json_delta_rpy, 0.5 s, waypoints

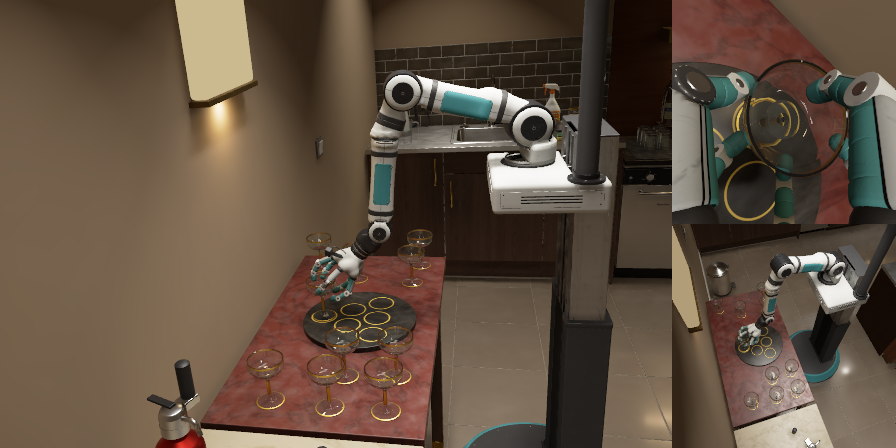R 653 65 122, 69 6 -72, -14 -97 -21, 83, tips 0 -51 147, 41 -13 146, 32 45 147, -25 35 146, -41 -14 146. Camera 247 1717 954, 20 -92 -35, -98 -18 -8

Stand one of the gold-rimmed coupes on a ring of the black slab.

{"arm": {"position": {"x": -0.1, "y": 0.3, "z": -1.0}, "grip": 0.45, "thumb": {"thumb_x": 0.0, "thumb_y": 4.0, "thumb_z": -1.1}, "index": {"index_x": -1.6, "index_y": 0.9, "index_z": -0.9}, "middle": {"middle_x": -2.9, "middle_y": -5.3, "middle_z": -1.4}, "ring": {"ring_x": 1.0, "ring_y": -1.8, "ring_z": 0.1}, "little": {"little_x": 1.7, "little_y": 0.9, "little_z": -0.9}}}
